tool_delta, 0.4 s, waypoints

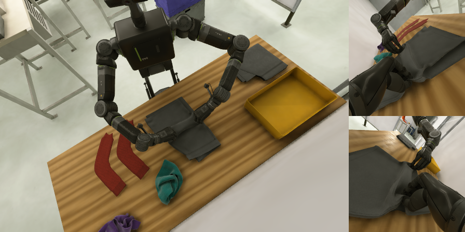R -149 947 300, 19 98 11, 84 -22 50, 1, tips 16 29 123, 22 45 124, 3 45 125, -13 47 122, -28 48 109. L 18 946 399, -17 98 -10, 84 19 50, 0, tips 14 -34 124, 24 -47 125, 4 -48 125, -13 -47 122, -28 -49 109. Base. Camera 1786, -12 91 40, 99 14 0

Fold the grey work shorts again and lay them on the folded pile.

R500499516501500500499t501515496i498492496m501496498r500500500l500500500 L499506515498500500500t503478492i496511495m501505497r500500500l500500500 B500500500
